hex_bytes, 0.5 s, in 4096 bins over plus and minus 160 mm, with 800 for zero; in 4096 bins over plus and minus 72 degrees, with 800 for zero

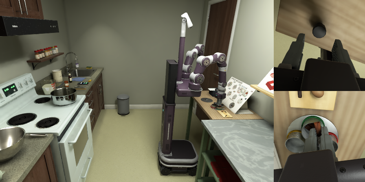R 845 747 1590, 1 100 -1, -96 1 -27, 9. L 759 724 2051, 0 100 0, 25 0 -97, 54. Base. Camera 808, 0 35 94, 100 0 0

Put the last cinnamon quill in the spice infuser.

75A7708387FD7FE7B3EC18067FF8028008008006D5800800800
